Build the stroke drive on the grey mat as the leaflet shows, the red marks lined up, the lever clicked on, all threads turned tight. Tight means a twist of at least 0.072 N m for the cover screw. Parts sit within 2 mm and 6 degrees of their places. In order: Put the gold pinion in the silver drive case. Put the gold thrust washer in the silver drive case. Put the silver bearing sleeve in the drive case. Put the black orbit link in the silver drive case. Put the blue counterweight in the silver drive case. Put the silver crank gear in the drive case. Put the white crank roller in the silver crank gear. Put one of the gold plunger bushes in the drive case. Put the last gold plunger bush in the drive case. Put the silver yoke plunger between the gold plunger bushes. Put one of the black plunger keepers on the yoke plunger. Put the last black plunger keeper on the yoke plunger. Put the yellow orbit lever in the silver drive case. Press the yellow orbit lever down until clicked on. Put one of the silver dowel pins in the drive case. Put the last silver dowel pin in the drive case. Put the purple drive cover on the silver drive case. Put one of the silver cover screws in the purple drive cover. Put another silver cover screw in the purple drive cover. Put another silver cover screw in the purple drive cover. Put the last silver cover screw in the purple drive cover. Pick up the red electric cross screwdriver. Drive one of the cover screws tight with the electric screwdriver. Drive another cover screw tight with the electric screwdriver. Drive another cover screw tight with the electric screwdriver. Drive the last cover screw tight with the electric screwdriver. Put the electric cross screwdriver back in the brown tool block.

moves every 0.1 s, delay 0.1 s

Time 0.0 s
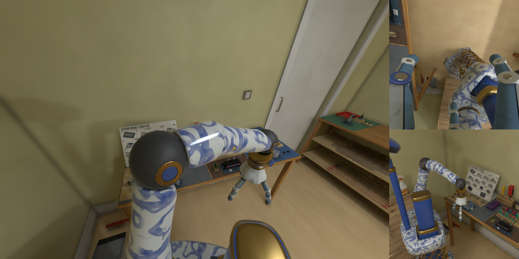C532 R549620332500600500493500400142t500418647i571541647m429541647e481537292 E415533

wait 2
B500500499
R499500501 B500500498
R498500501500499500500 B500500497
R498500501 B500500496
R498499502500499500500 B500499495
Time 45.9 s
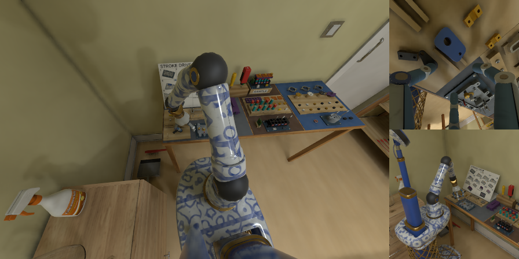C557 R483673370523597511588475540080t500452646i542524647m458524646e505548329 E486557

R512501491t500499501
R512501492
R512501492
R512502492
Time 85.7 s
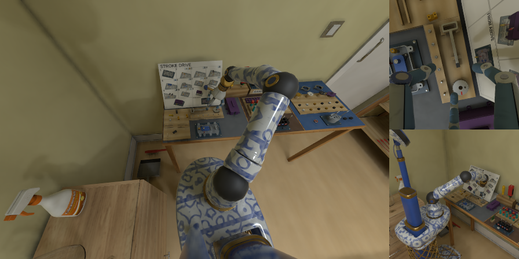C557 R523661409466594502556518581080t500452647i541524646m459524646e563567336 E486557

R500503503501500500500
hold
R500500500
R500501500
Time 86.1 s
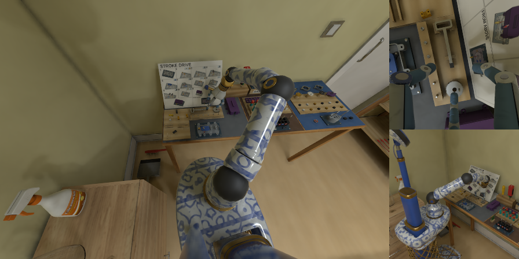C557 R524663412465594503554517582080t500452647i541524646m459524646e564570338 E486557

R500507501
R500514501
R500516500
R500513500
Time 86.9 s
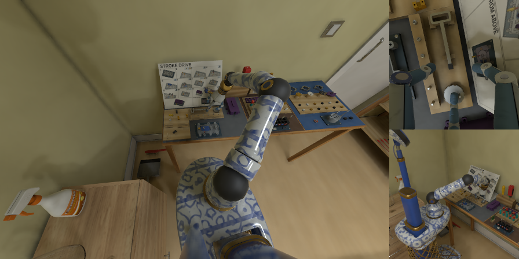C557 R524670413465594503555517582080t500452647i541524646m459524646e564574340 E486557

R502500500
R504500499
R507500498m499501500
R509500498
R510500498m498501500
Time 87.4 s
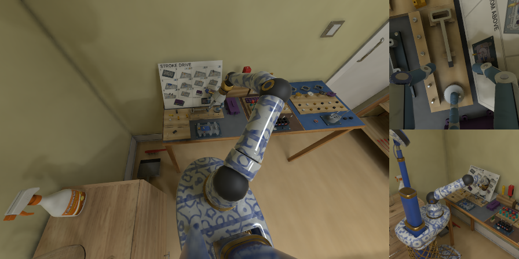C557 R525670412465594503555517582079t500452647i541524646m460524646e565574340 E486557

R509500498t500498500i502502500m495502500
R506499498t500496500i504502500m493503500
R502497499500499499500m493504500
R500491500501497499500m494503500
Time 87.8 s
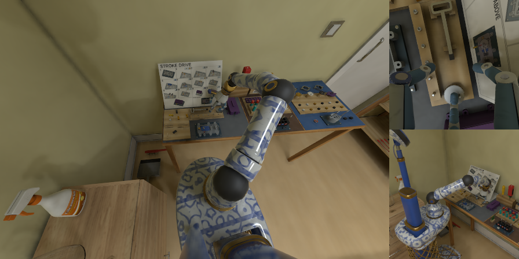C557 R529670411465594504555517582083t500450647i543525646m458525646e567574338 E486557

R500486500502494498500
R503488500504486495500m501500500
R505493500506479493500m502499500
R506498499506475492500
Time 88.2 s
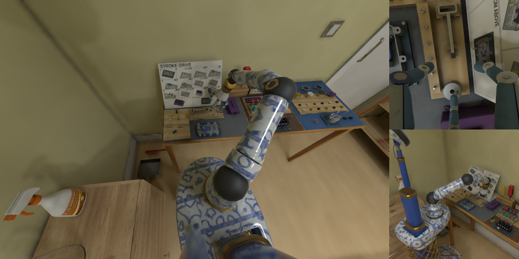C557 R530666411469595503545512588090t500448647i545526646m452527646e566571338 E486557

R507502499506474492500m502499500e500502501
R506504499505474492500e501504502
R506504499504474492500
R506504500503474492500
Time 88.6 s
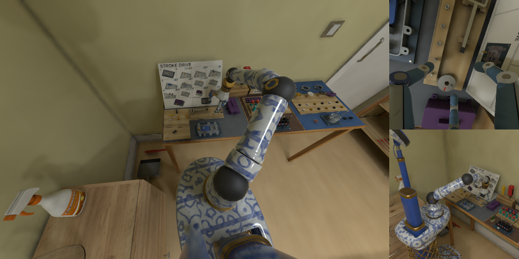C557 R533666411478598502513501599088t500448647i545526646m454526646e566571338 E486557

R506505499503474492500
R506505499502474493500
R507504499501474493500
R508505499501475493500
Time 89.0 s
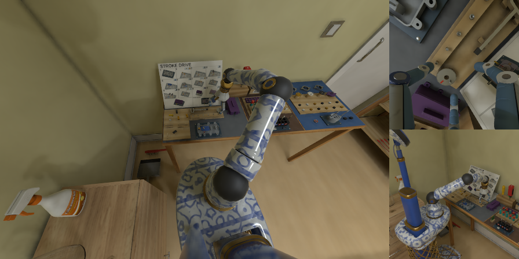C557 R536669411490600500468496595088t500448647i545526646m455526646e564572339 E486557

R508505499501477493500t500503500i497499500m503498500
R505503500500486496500t500508499i492496499m507496499
R502501500t500512495i489494495m510494495
Rt500512492i489494492m510494492
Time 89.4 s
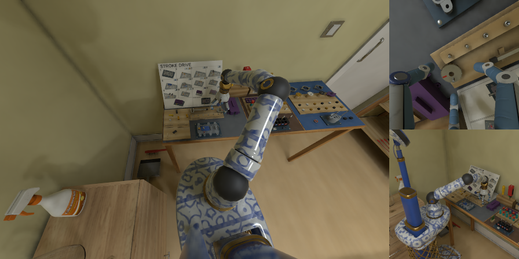C557 R539671410499600500439500579083t500451647i543525646m457525646e563573340 E486557

Rt500511489i489494488m511494489
Rt500506493i496498494m505497494
Ri496498494m504498494
Rm502499496
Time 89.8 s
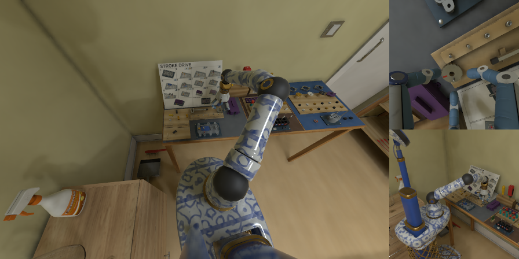C557 R539671410499600500439500579054t500465637i530517636m469518637e563573340 E486557

Rm502499497
Rt500501498
R500500500t500502499i498499499m502499499
Rt500504499i494496497m506496497
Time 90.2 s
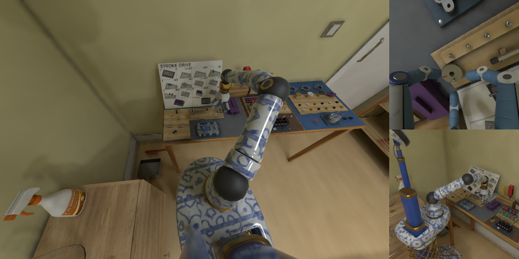C557 R539671410499600500439500579050t500466635i527516633m472516633e563573340 E486557

Rt500501498i501500500m499500500
Ri502501501m498501501
hold
hold
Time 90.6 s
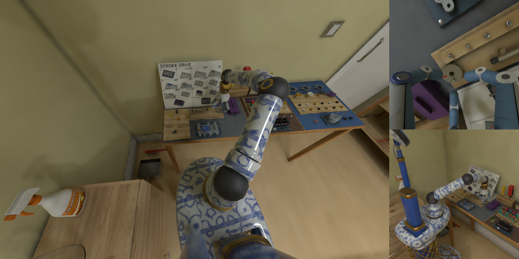C557 R539671410499600500439500579046t500468633i526515632m474515632e563573340 E486557

R502504499500504499500
R504508499500507499500e502504501
R503511500
R501513500
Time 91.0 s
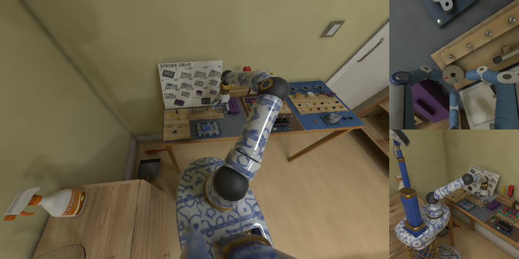C557 R540673410500600499444500583048t500468632i527516633m472516633e564574341 E486557

R500513500
R500512499
R500508500
R500503500
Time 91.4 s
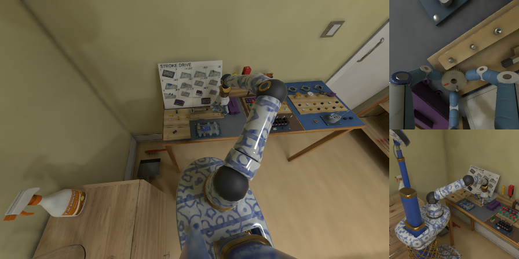C557 R541678410500600499444500583048t500468632i527516633m472516633e564577342 E486557

hold
R500500500
Rt500502500i498499500m503499500
Rt500505500i496497500m504498500
R500499500500501500500m504498500
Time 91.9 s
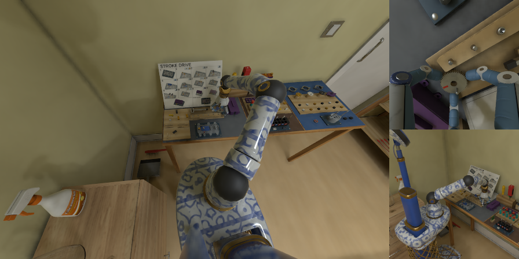C557 R540679410500600500444500583048t500468632i527516633m472516633e564577342 E486557

Ri496497500m504497500
Rt500499500i496498498m503498498
Rt500504497i490495494m510494494
Rt500509495i485492490m515491490
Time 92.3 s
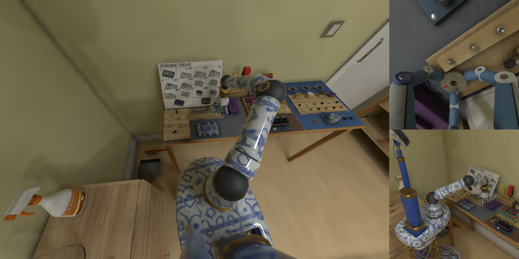C557 R540679410500600500445500584042t500471633i525514633m475514633e564577342 E486557

Rt500511494i484492490m516492490
Rt500511495i486492492m515492491
R500495500m515492492
R500491500
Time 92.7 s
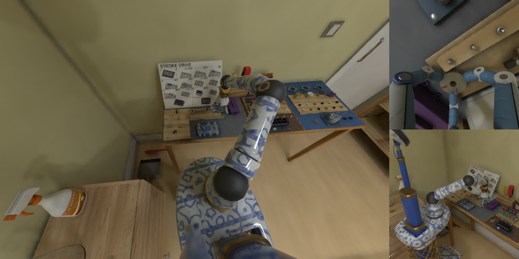C557 R540679410500600500445500584040t500471632i524513631m476513631e564577342 E486557

R500489500
R500490500
R500494499
hold
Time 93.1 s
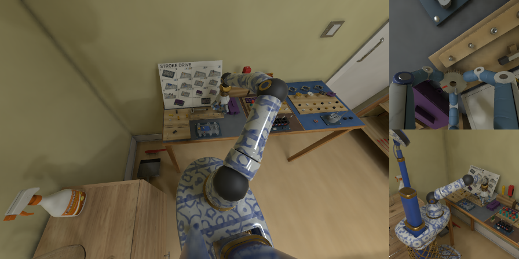C557 R541675410500600500445500584040t500471632i524513631m476513631e563575341 E486557

R500499500
hold
R500498500
R498491498500501500500
R495484494500504500500
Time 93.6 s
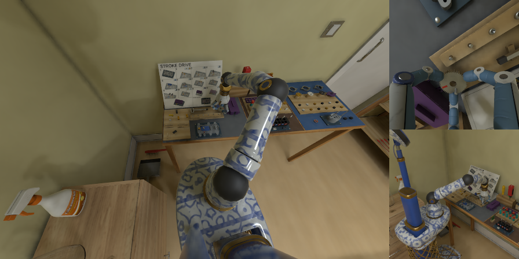C557 R540675410500600500445500584040t500471632i524513631m476513631e563575341 E486557

R489483484500512500500
R482485475500521500500e495474486
R478488470499528501500e492474486
R477491470499533501500e488474487
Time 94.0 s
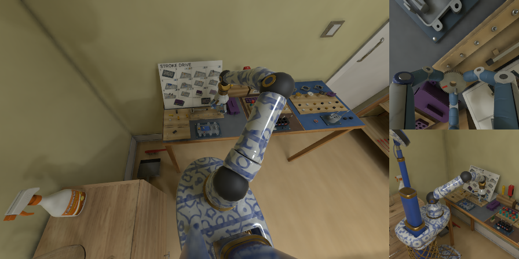C557 R536668404500600500461500592040t500471632i524513631m476513631e562566337 E486557

R478493471498534501500
R478494471498535501500
R478496471498535501500
R478498471498535501500
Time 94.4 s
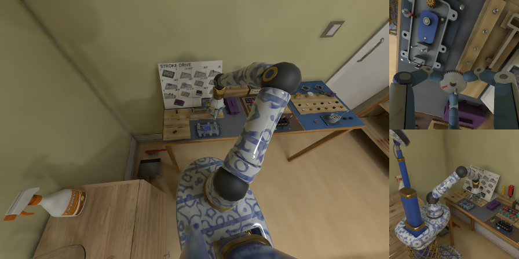C557 R526665390498600499511502599040t500471632i524513631m476513631e555554331 E486557

R477500470498535501500
R476502469498533500500
R477506470498528500500e482489493
R480511474499523500500
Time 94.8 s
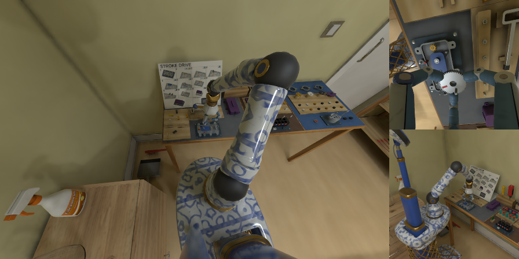C557 R517665379497600498555504583040t500471632i524513631m476513631e545546326 E486557

R488515484499513501500t500511494i486493494
R494515493
R498510498
R500503499
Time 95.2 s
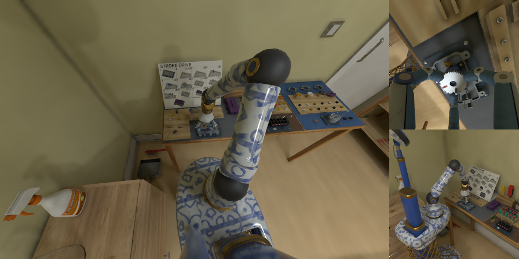C557 R510671369496600497576505565040t500471632i524513632m476513632e540545327 E486557

hold
hold
R500501501
R500503501
